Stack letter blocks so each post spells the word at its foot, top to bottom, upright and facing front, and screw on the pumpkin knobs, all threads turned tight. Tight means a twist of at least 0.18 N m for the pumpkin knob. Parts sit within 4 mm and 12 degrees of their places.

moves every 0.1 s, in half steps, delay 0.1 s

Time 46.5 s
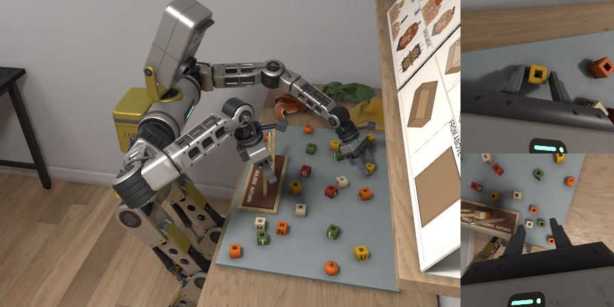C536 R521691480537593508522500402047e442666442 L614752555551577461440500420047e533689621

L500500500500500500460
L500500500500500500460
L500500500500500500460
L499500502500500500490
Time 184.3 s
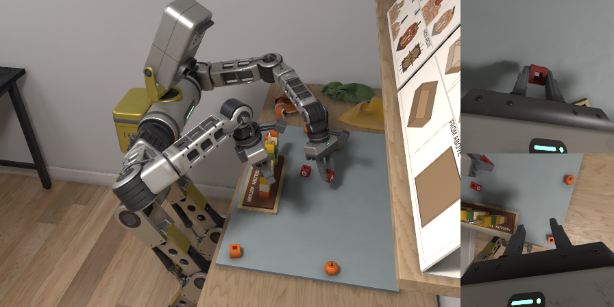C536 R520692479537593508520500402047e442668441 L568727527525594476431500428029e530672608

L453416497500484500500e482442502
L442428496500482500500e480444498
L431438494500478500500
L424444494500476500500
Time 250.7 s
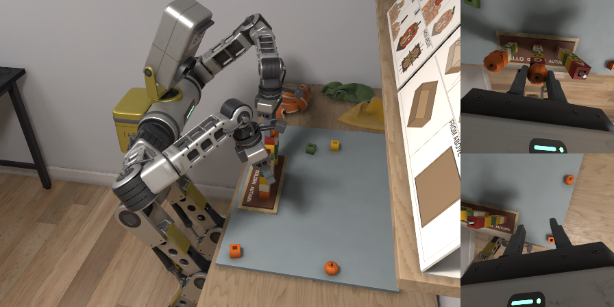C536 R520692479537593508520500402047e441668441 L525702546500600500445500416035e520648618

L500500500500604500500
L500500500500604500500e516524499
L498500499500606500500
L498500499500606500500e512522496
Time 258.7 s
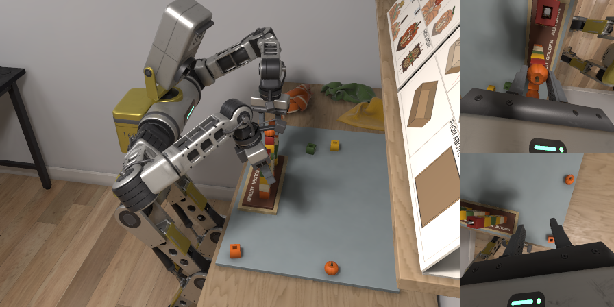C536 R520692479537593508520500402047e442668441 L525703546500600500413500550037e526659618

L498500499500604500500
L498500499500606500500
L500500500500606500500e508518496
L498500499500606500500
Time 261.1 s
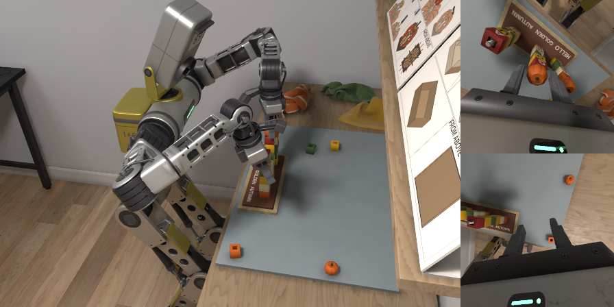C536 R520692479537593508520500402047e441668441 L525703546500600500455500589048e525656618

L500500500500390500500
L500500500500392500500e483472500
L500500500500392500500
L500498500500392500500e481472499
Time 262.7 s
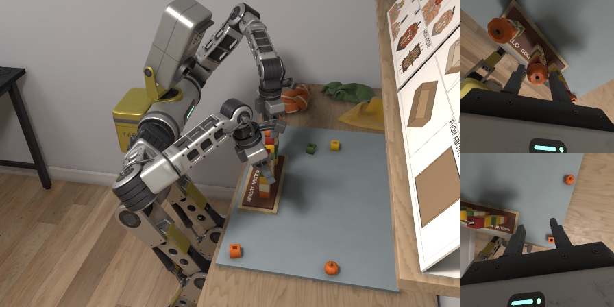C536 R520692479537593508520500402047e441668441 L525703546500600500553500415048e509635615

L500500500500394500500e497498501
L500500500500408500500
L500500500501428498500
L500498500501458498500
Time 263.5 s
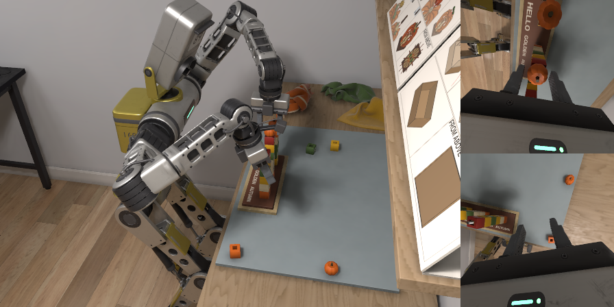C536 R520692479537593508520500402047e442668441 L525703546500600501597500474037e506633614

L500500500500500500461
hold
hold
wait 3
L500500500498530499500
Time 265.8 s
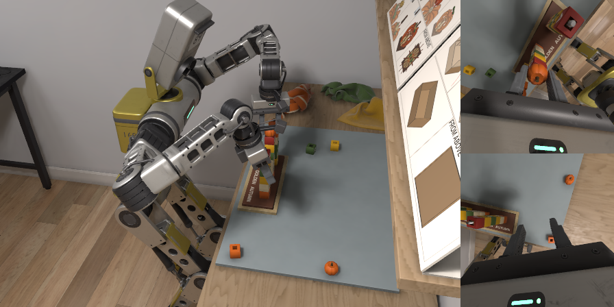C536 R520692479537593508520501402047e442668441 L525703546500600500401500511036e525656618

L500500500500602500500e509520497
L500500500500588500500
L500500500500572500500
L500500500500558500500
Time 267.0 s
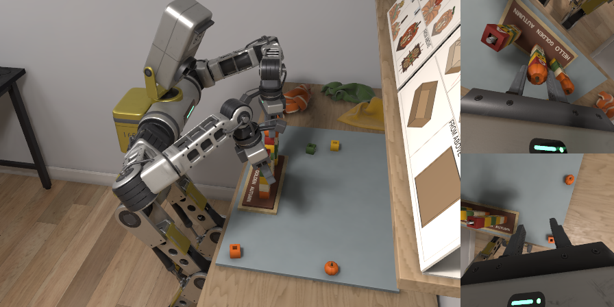C536 R520692479537593508520500402047e441668441 L525703546500600500490500599037e529665616

L500500500500488500500
L502500501500478500500
hold
hold
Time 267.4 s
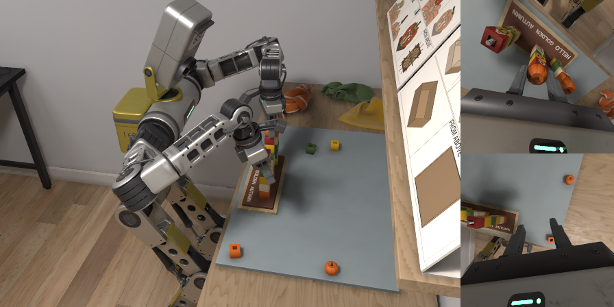C536 R520692479537593508520500402047e441668441 L525703546500600500483500599036e529665617

hold
L500500500500516500500
L500498500500536500500e500500500
L500498500500546500500e494486501
L500498500500546500500e495486504
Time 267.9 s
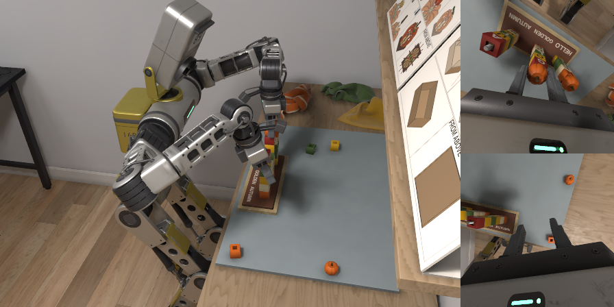C536 R520692479537593508520500402047e442668441 L525703546500600500508500600037e529664617

L500498500500546500500
L500500500500544500500
L500500500500528500500
hold
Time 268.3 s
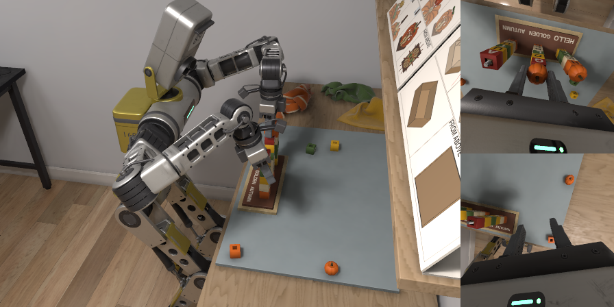C536 R520692479537593508520500402047e441668441 L525703546500600500531500595037e529664616

hold
L499500502500502500512
hold
hold
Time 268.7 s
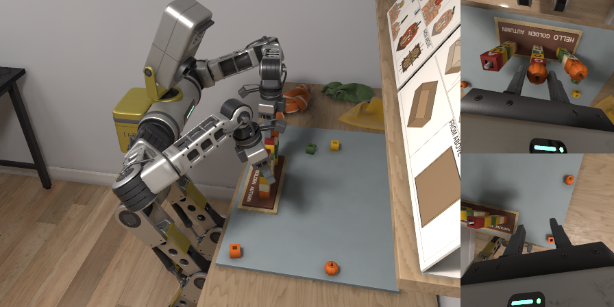C536 R520692479537593508520500402047e441668441 L525703546500600500532500595049e529665617

hold
L500500500500496500500
L500500500500470500500
L500500500500438500500e493482503
L500500500500414500500
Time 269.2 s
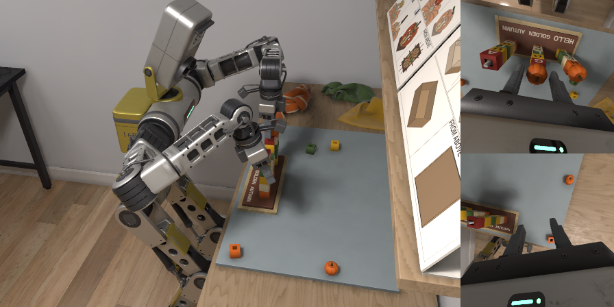C536 R520692479537593508520500402047e441668441 L525703546500600500509500600049e528663617

L500498500500402500500
L500500500500396500500e489476502
L501500498500394500500
L500500500500394500500
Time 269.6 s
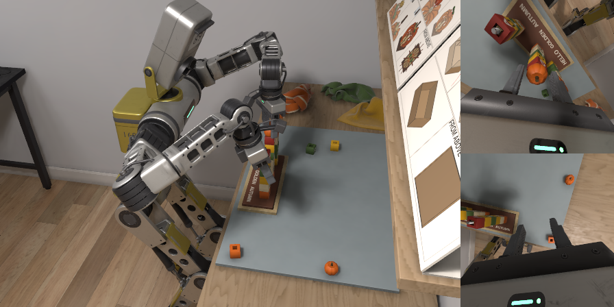C536 R520692479537593508520501402047e442668441 L525703546500600500436500577049e526658618

L500500500500394500500e486474503
L500500500500394500500
L500498500500394500500e484472501
L500500500500394500500
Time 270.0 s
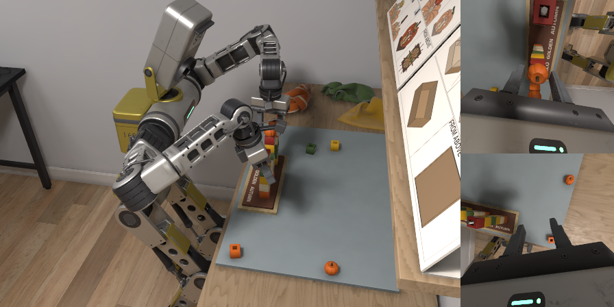C536 R520691479537593508520500402047e442668441 L525703546500600500400500507049e523653618

L500500500500394500500
L500500500500394500500e481472499
L500500500500396500500
L500500500500408500500
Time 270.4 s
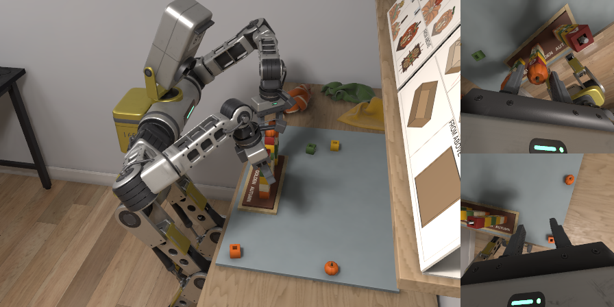C536 R520692479537593508520500402047e442668441 L525703546500600500420500440049e519647618

L500500500500428500500e484480499
L500500500500460500500
hold
L500500500
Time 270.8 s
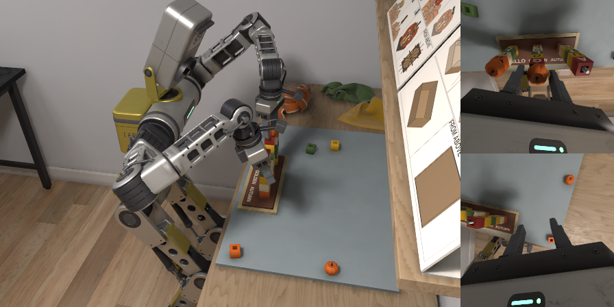C536 R520692479537593508520501402047e442668441 L525703546500600500454500411049e517644618

hold
R504502498500500500509 L500496500
R516514487500506500500 L500474500
R534532475499512502500 L502450504498500499500
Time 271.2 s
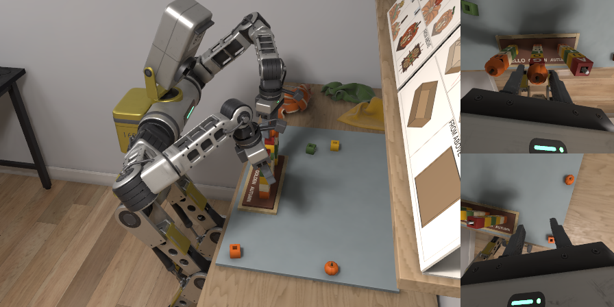C536 R520692478537593508520500402056e442668441 L525702546500600500453500412049e517644618

R548550465499516502500 L511448530496502495500
R555564460500516500500 L524456560496504492500e488488567
R557570459500518500500 L531474582492506490500e487496589
R559570458500520500500 L534486592492508487500e486508600
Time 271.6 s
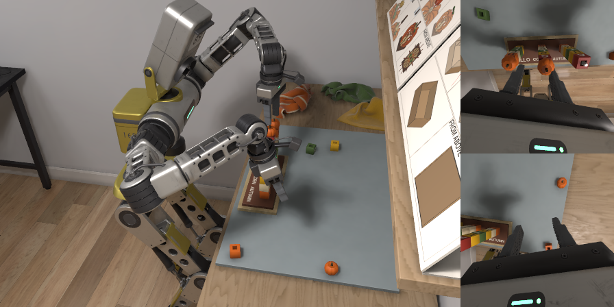C536 R533706469536593503506501400056e448670441 L530691558506600496451499413049e514641631

R559570458499518502500 L536492596492508487500e484520601
R557570457499518502500 L534492594492506487500e480526598
R557570457500520500500 L535492593492506487500e475532595
R559570458500520500500 L535492593493508485500e472538590
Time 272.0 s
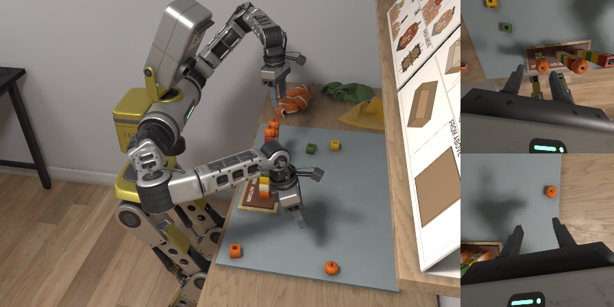C536 R544720461535594498493500400056e457672443 L537689576514598489447499415049e510647654

R559570458500518500500 L536492596493508485500e468544585
R555568460500516500500 L536490596492506487500e465548578
R542558468500514500500 L534490594494506488500e464550570
R529544479498510499500 L533492589494506488500e463548560
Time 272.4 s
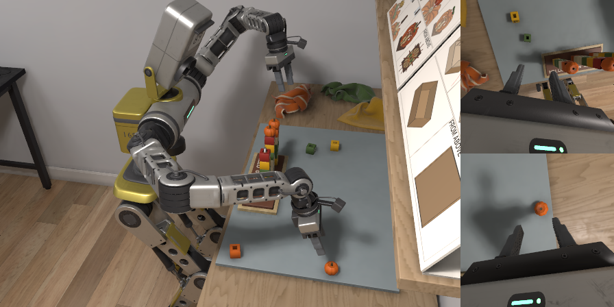C536 R557737451533594494479501402056e467676447 L546687600525595481441499419049e502658672

R515522489 L527494573495506489500
L521496554496504492500
R500500500 L511496527
L502498508
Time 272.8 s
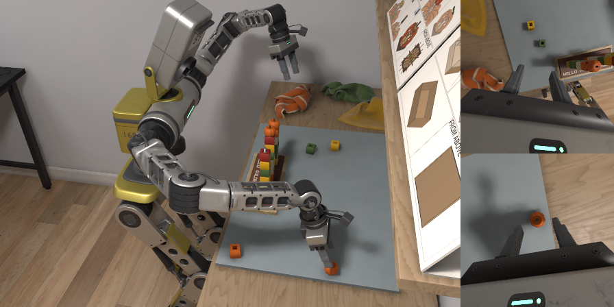C536 R559740450534594492477500403056e469677447 L550686612529593477439500421049e497665679

L500500500
hold
R502502501
R507520500
R512538496
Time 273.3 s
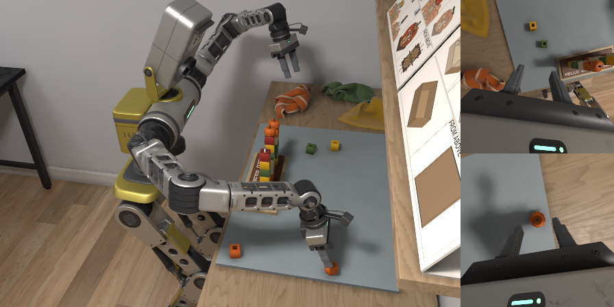C536 R559740450534594492477500403056e470678448 L550686612529593477439500421049e497665679

R512544496
R508538498
R506534499
R503530499e511504505
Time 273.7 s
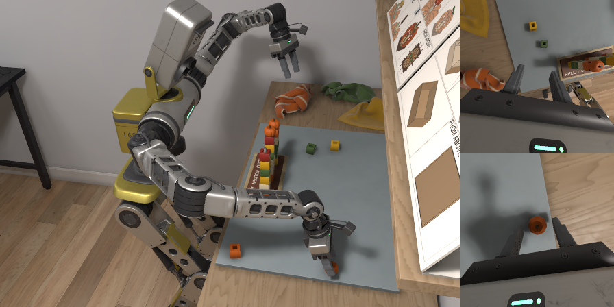C536 R561750449534594492477500403056e473682449 L550686612529593477439500421049e497665679

R502516501e505498503
R500504500
R498500499502500501500
R500500500
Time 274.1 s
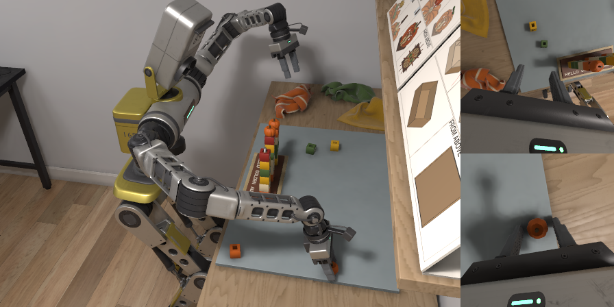C536 R562752449533594493477500403056e474682449 L550686612529593477439500421049e497665679

hold
R500500500500500500460
R500500500500500500460
R500500500500500500460
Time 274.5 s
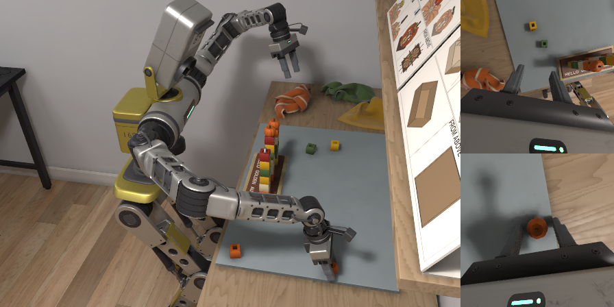C536 R562752450533594493477501403038e474682449 L550686612529593477439500421049e497665679

R500500500500500500490
R500500500500500500490
R500500500500500500490
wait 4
R495474507
R490448518
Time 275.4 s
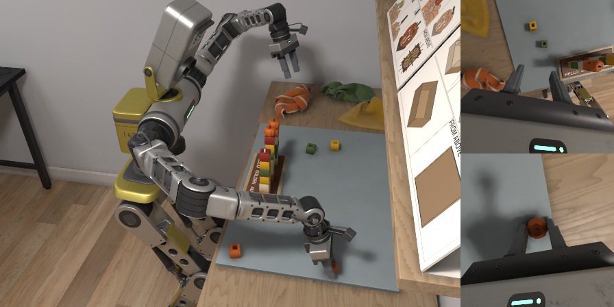C536 R561749451533594493477501403036e473681449 L550686612529593477439500421049e497665679

R479434541
R468434560
R462434569
R460436572e477460498
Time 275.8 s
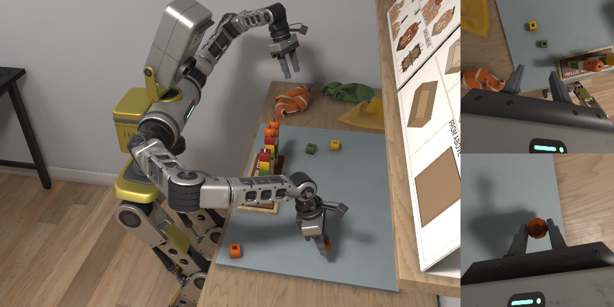C536 R555736462534594493477500403036e467675447 L550686612529593477439500421049e497665679

R459438574
R459440576
R460440575
R460438575
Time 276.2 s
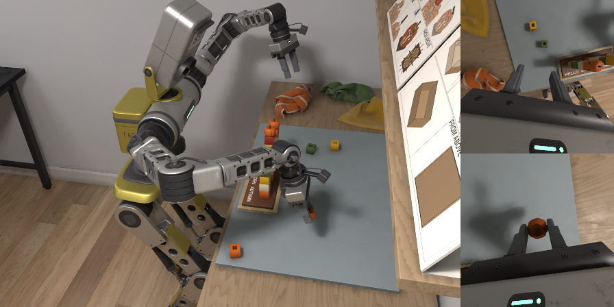C536 R545720480534594493477500403036e464667448 L550686612529593477439500421049e497665679

R460438575
R460438575
R460438575e503456524
R461438573499500502490
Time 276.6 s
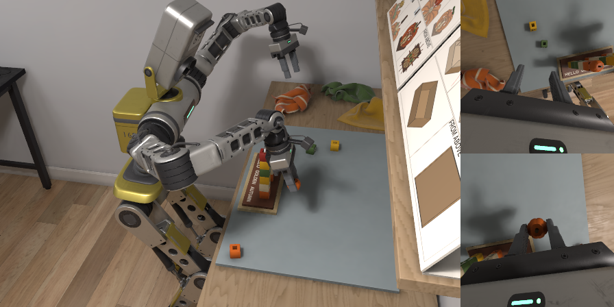C536 R537708495533594493477500403035e464659452 L550686612529593477439500421049e497665679

R460440575499500502490
R459446576500500500490
R456460581
R455474583502500501500e510458538
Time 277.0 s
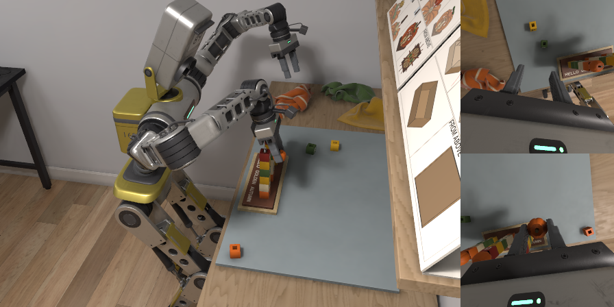C536 R528696512533594492477500403035e467649459 L550686612529593477439500421049e497665679

R461486570
R472496551
R485502526
R497500508
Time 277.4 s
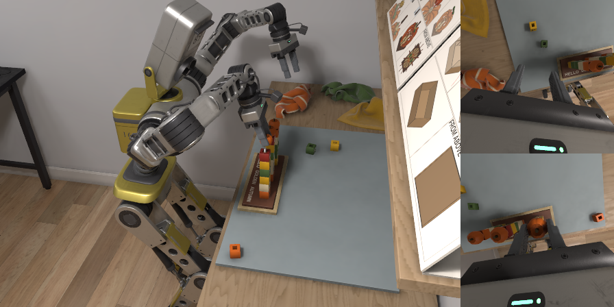C536 R521695524533594492477500403035e468644465 L550686612529593477439500421049e497665679

hold
hold
hold
R500504500
R500510500
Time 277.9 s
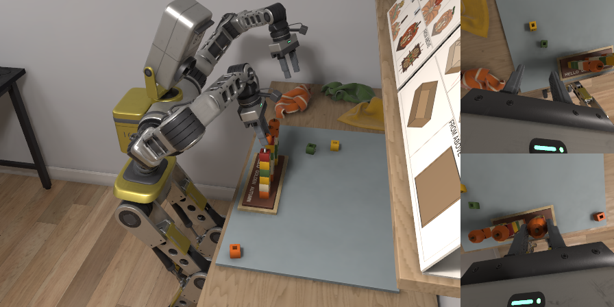C536 R521695524533594493477500403035e468644465 L550686612529593477439500421049e497665679

R500512500
R500512500
R499510502
R501510503
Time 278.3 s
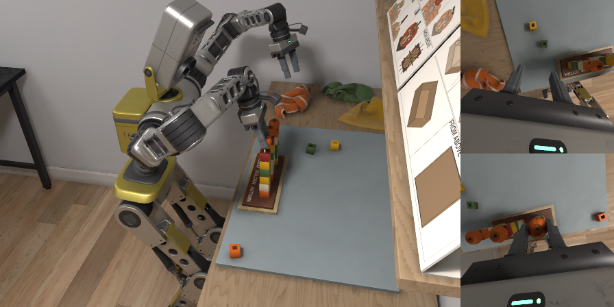C536 R521697524533594492477500403035e469645465 L550686612529593477439500421049e497665679

R502510501
R500508500
R498508499
R500508500
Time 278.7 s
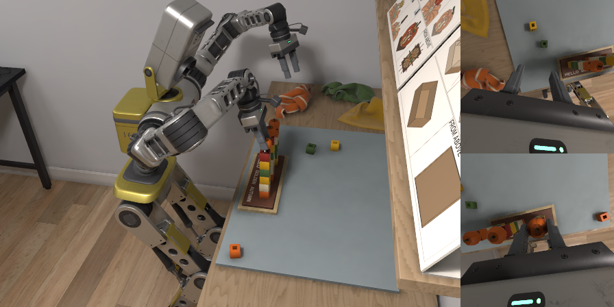C536 R521699524533594492477500403035e470645465 L550686612529593477439500421049e497665679

R500508500
R500512500
R503512499
hold
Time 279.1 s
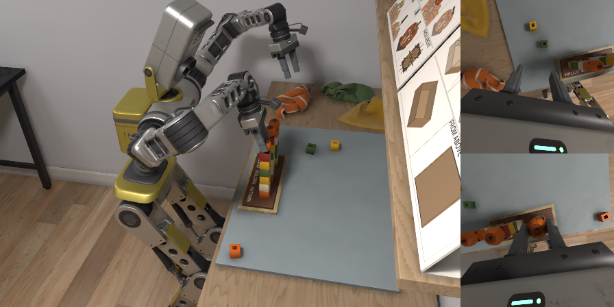C536 R521701524533594492477500403035e470646464 L550686612529593477439500421049e497665679

R500502500
hold
hold
R500502500500500500513
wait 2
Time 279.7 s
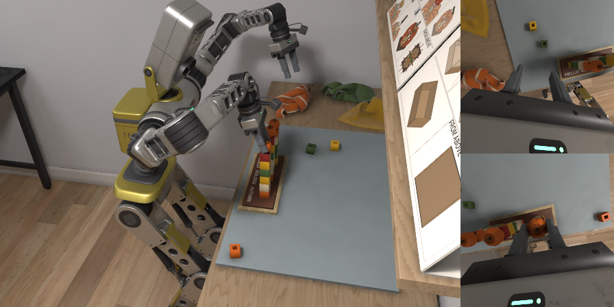C536 R521702524533594492477500403048e470646464 L550686612529593477439500421049e497665679

hold
R500498500501500503500
R499500502503500509500
R499502502505500518500
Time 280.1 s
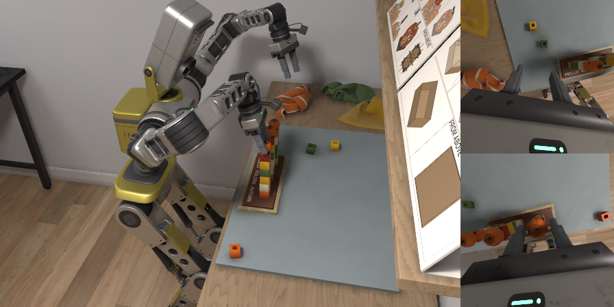C536 R521701524530595493477500403048e471646464 L550686612529593477439500421049e497665679

R500502500506500523500
R497500501506498526500
R497502501505500528500e518506510
R497502501505500525500
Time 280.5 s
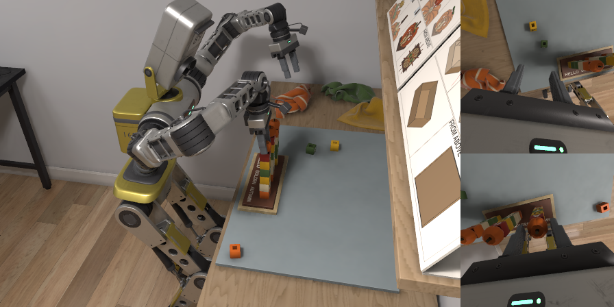C536 R521702525508600498477500403048e475648466 L550686612529593477439500421049e497665679

R499500502504500519500
R500500500504488512500
R500500500501460506500
R498500499499430502500
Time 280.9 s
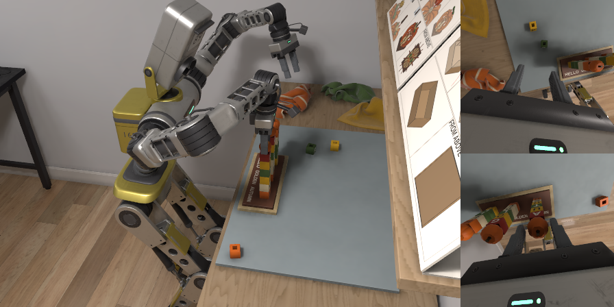C536 R520702525500600500491500400048e478651466 L550686612529593477439500421049e497665679

R500500500500410500500e509518494
R500500500500398500500
R500500500500394500500
R500502500500394500500e512522494
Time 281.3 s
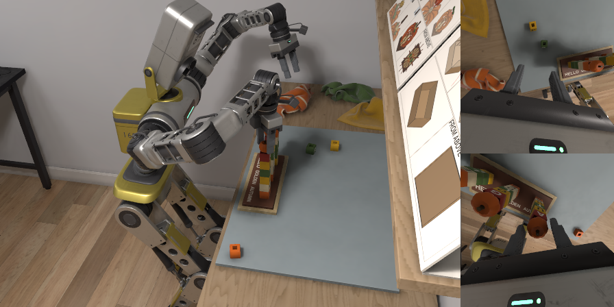C536 R520702525500600500561500421048e481656465 L550686612529593477439500421049e497665679

R501502498500394500500
R500500500500394500500e509518497
R500500500500394500500
R500500500500394500500
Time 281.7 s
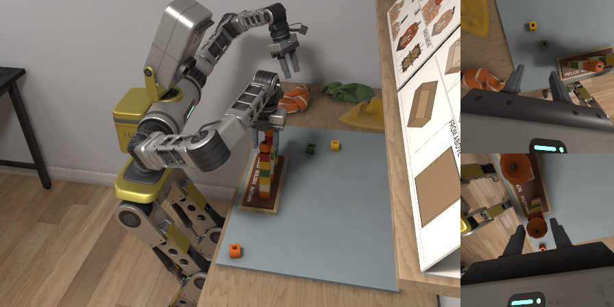C536 R520702525500600500600500500048e483660464 L550686612529593477439500421049e497665679

R500500500500394500500e510518500
R500500500500394500500
R499500502500392500500
R500500500500392500500e504506501
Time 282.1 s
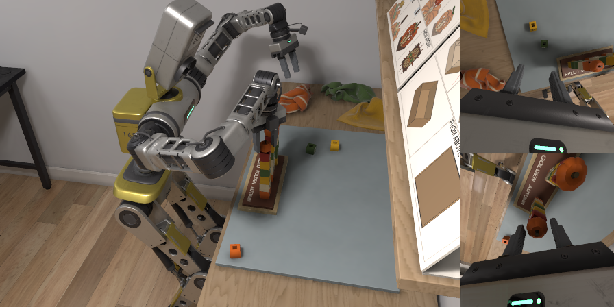C536 R520702525500600500568500573048e486665464 L550686612529593477439500421049e497665679

R500500500500394500500e497494501
R500500500500402500500
R500500500500416500500e500502500
R500500500500440500500e494490498
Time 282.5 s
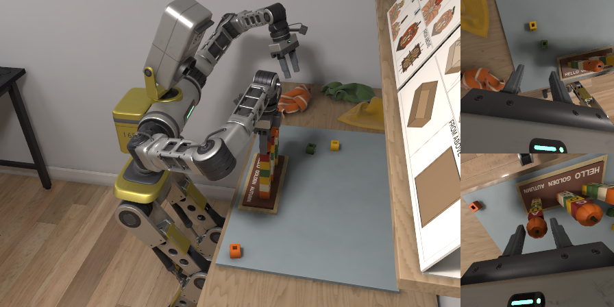C536 R520702525500600500511500599048e486665464 L550686612529593477439500421049e497665679

R500500500500472500500
hold
hold
R500500500500500500460
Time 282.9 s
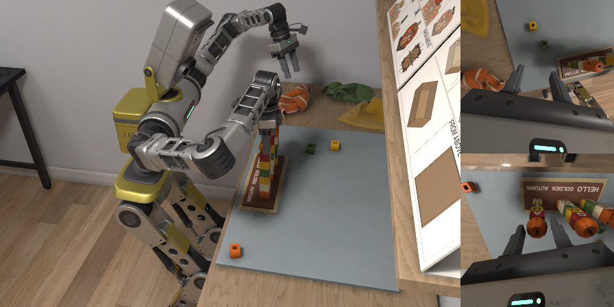C536 R520702525500600500499500600048e485664464 L550686612529593477439500421049e497665679

R500500500500500500460
R500500500500500500463
hold
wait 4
R500500500500530500500e494488501
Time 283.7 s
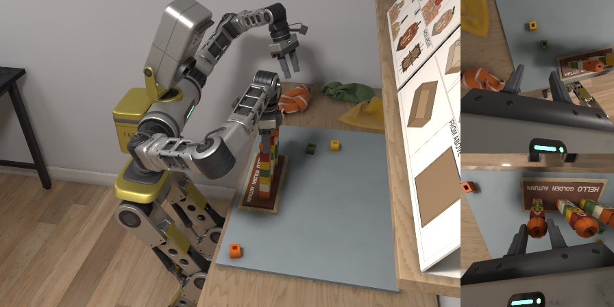C536 R520702525500600500498500600037e485665464 L550686612529593477439500421049e497665679

R500500500500562500500
R500500500500586500500
R500500500500600500500e489478502
R499500502500606500500
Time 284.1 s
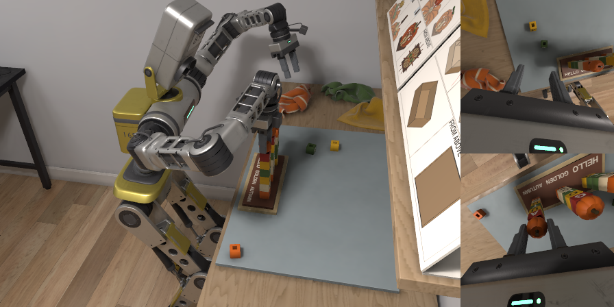C536 R520702524500600500556500583037e483660464 L550686612529593477439500421049e497665679

R499500502500608500500
R500500500500608500500e488476504
R499500502500606500500
R500500500500606500500
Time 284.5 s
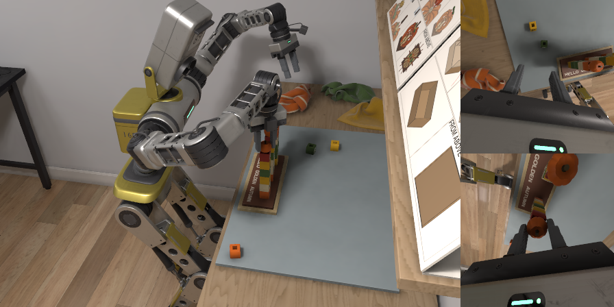C536 R520702524500600500600500505037e480656465 L550686612529593477439500421049e497665679

R502500501500608500500e485474507
R502500501498608499500
R502500501498608499500
R502500501500608500500e484474509
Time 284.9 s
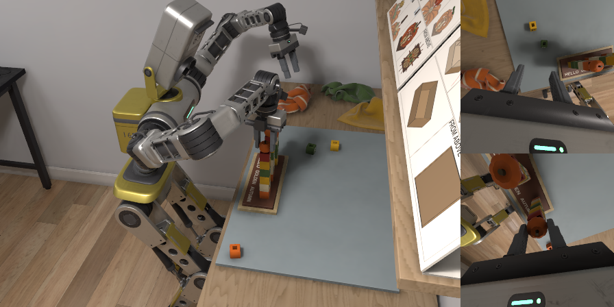C536 R520702524500600500571500430037e478651466 L550686612529593477439500421049e497665679

R502500501501606498500
R502500501500606500500e485472511
R502500501500608500500
R500500500498608499500
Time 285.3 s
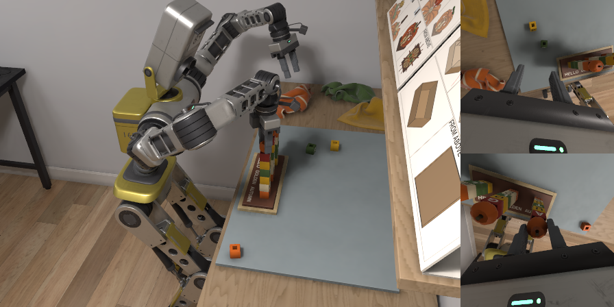C536 R520702525500600500508500400037e474645469 L550686612529593477439500421049e497665679

R500500500500608500500e481470516
R500500500500608500500
R500500500498606499500
R500500500500606500500
